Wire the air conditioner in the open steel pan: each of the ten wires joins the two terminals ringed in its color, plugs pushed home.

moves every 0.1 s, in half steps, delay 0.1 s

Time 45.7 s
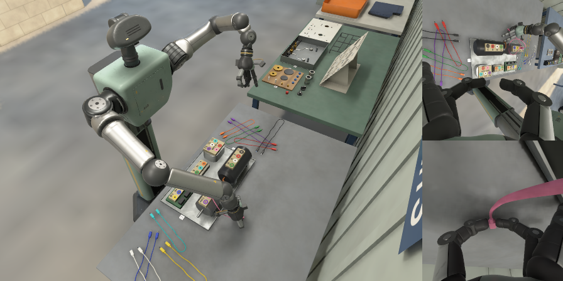C550 R518813393525596510482495598009t500485630i523606626m500512631r477603629e436703389 L529708516491582444446448434022t500521629i523397629m500481630r477400632e498676614

Rt500503498i500494506r500494505
Ri500494506r500494505
Rt500503499i500494505r500494505
Ri500493506r500494505
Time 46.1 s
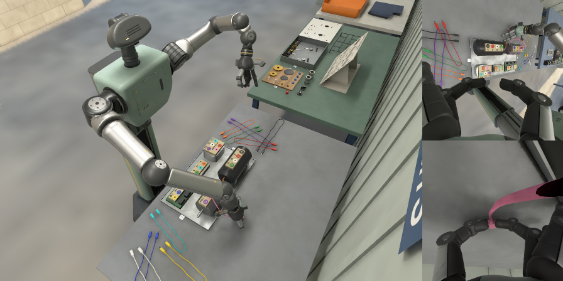C550 R519813393525596510482495598008t500485628i523603629m500511630r477596635e436703389 L529708516491582444446448434022t500521629i523397629m500481630r477400632e498676614

Ri500490508r500493505
Ri500490509m500495498r500496503
Rr500499501
R496498498t500506497i500492507m500490495r500501499
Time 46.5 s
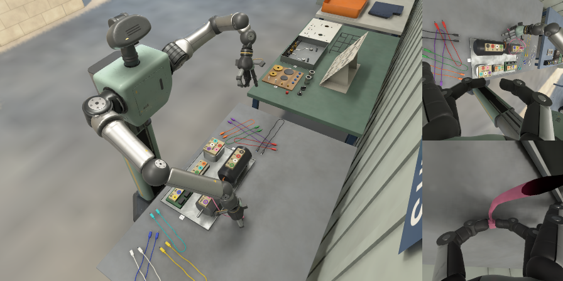C550 R518812394525596511482494598008t500485629i523601631m500511630r477590639e436703389 L529708516491582444446448434022t500521629i523397629m500481630r477400632e498676614

R494480500t500511494m500484490r500502498
R494450500496500496500t500513492m500480487r500501499e487462477
R496418504502504492500t500513492i500494505r500501499
R496394508511514487500t500510495i500496503m500484491r500501499
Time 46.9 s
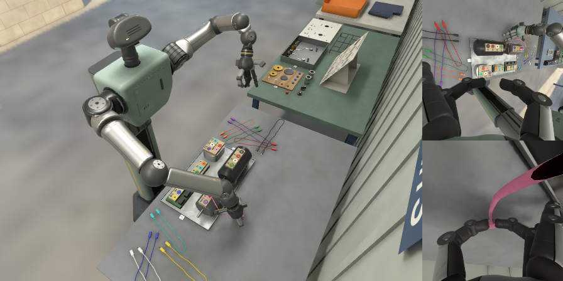C550 R518808394525596509481495598007t500486628i523593637m500510630r477588641e435699387 L530708516491582444446448434022t500521629i523397629m500481630r477400632e498676614

R493380516521522481500t500507497i500496502m500490495r500501499
R491380521529530474500t500507496i500498501m500488493
R493388520532534472500t500509495i500499501m500486492e407484447
R492400527536538470500t500510494i500496502m500484490e411498457
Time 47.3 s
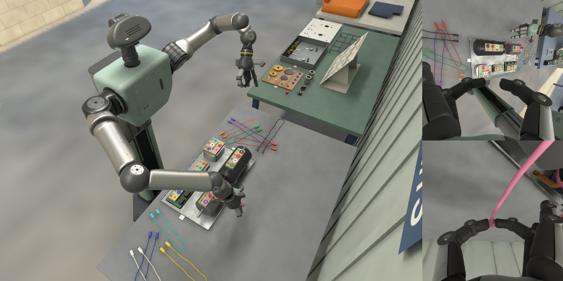C550 R518784397540590517495484599007t500486629i523588641m500510630r477584643e420690374 L529708516491582444446448434022t500521629i523397629m500481630r477400632e498676614

R490414539540538472500t500511493i500496502m500482488
R487432549543538474500t500513492i500498501m500480487
R483450559545538477500i500497501m500480486
R482466569547538483500i500497502
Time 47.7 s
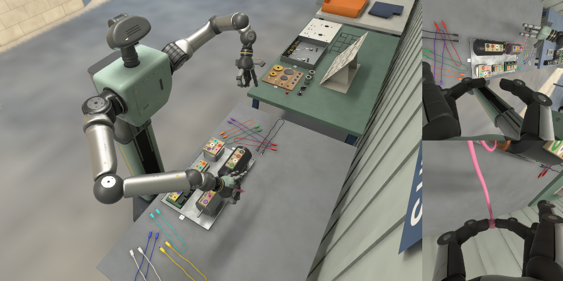C550 R516765405563573525517455588006t500486629i523585642m500510630r477583644e401692366 L529708516491582444446448434022t500521629i523397629m500481630r477400632e498676614

R482482571549536487500
R482494573552536491500i500497501e472548506
R482500569552536495500i500499500e482546509
R482502569552536499500
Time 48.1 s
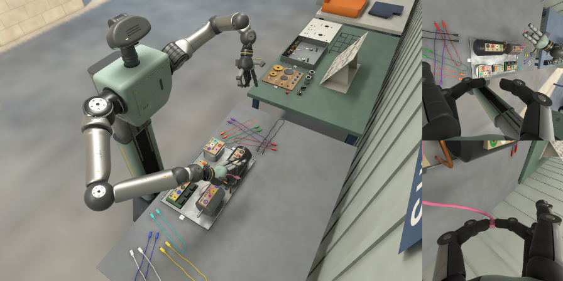C550 R513759421577557528533426559006t500486629i523582644m500510630r477583644e392702366 L529708516491582444446448434022t500521629i523397629m500481630r477400632e498676614

R482504567552534501500i500498501
R484502565554534503500
R484504563554532507500
R484506565555532509500
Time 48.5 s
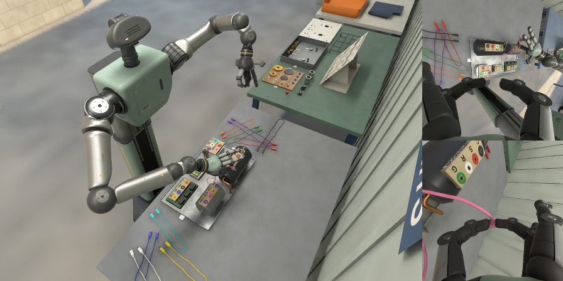C550 R510760437585546527545411510006t500486629i523579645m500510630r477583644e390715370 L529708516491582444446448434022t500521629i523397629m500481630r477400632e498676614

R484506565553532509500e509550525
R484508563553530509500e512550527
R482510565555530513500
R482510565553530515500
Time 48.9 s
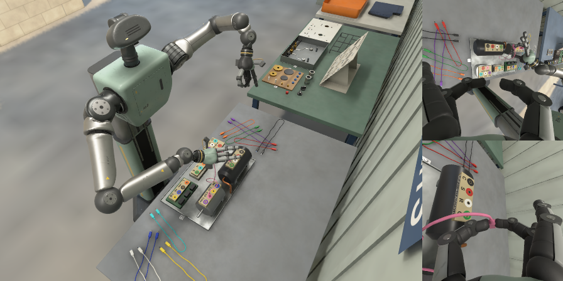C550 R507762449587543524549418469006t500486629i523579645m500510630r477583644e391724374 L529708516491582444446448434022t500521629i523397629m500481630r477400632e498676614

R482508567553530515500
R482508569553528515500
R482510571553526517500
R480512575551526519500e515554557
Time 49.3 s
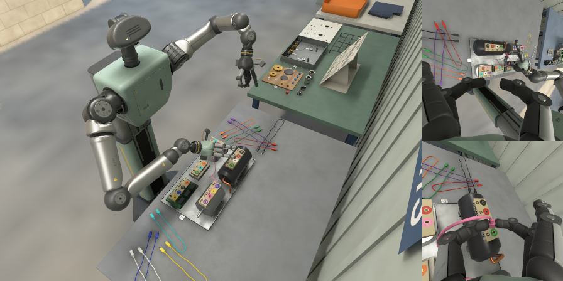C550 R503764466587544523545449426006t500486629i523579645m500510630r477583644e394740386 L529708516491582444446448434022t500521629i523397629m500481630r477400632e498676614

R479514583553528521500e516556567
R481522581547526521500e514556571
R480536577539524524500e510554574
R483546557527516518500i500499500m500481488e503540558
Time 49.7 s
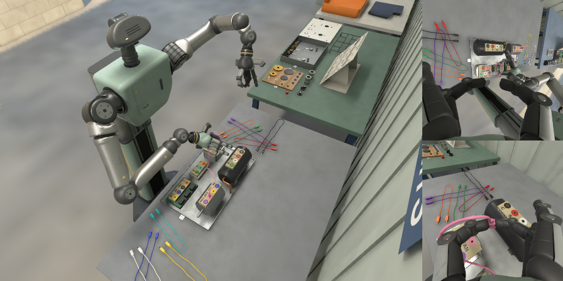C550 R500768481584549523535484408006t500486629i523579645m500510630r477583644e396749398 L529708516491582444446448434022t500521629i523397629m500481630r477400632e498675614

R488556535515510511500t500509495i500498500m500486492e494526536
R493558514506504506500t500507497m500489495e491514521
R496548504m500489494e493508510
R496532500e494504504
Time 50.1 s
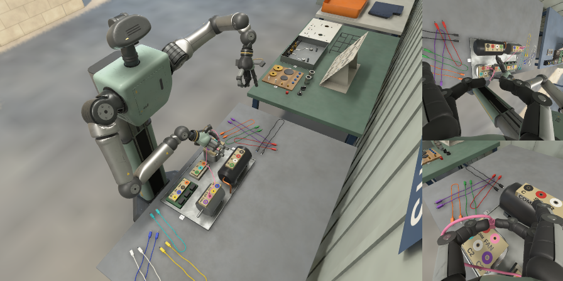C550 R498781490580555523527500404007t500486629i523576645m500510631r477583644e395756407 L529708516491582444446448434022t500521629i523397629m500481630r477400632e498675614

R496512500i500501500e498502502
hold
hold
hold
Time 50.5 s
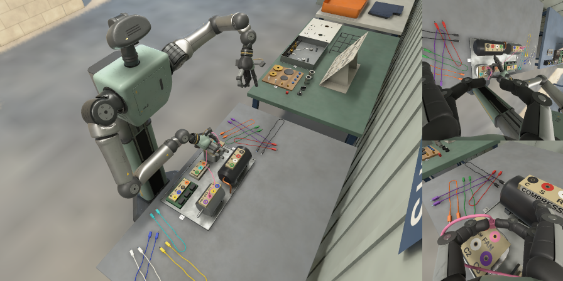C550 R497784490580555523528500404007t500486629i523578645m500510631r477583644e394756407 L529708516491582444446448434022t500521629i523397629m500481630r477400632e498675614

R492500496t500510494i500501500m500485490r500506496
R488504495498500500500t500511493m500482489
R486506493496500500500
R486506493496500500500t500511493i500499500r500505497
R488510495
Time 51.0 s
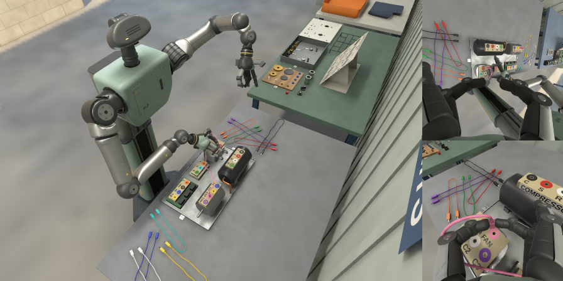C550 R495785489580555522528498404006t500486629i523579645m500510631r477585643e393756407 L529708516491582444446448434022t500521629i523397629m500481630r477400632e498675614

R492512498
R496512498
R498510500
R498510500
